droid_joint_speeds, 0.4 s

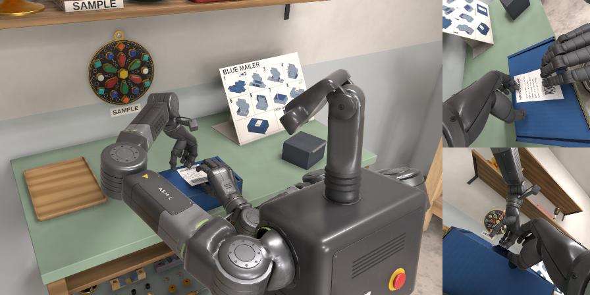R joints 68 13 -93 115 -49 -100 82, 512 33 905, 93 -2 -37, 37 1 93, 31, tips 16 23 123, 21 69 126, 4 69 125, -12 66 121, -28 68 109. L joints 110 18 -95 64 109 -73 -28, 605 54 898, -7 24 -97, -30 92 26, 49, tips 15 -14 124, 21 -77 125, 4 -79 125, -12 -80 121, -28 -82 110. Torso joints 173. Base. Camera -316 526 1569, 72 -48 -51, -54 -84 4

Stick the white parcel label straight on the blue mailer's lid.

[0.00, 0.00, 0.00, 0.00, 0.00, 0.00, 0.00, 0.58, -0.003, -0.004, -0.001, 0.000, 0.000, 0.000, 0.000, 0.000, 0.000, 0.000, 0.000, 0.000, -0.001, 0.004, 0.000, 0.00, 0.00, 0.00, 0.00, 0.00, 0.00, 0.00, 0.45, 0.000, 0.000, 0.000, 0.000, -0.008, -0.003, 0.000, 0.000, 0.000, 0.000, 0.000, 0.000, 0.000, 0.000, 0.000, 0.000, 0.000, 0.000, 0.000]
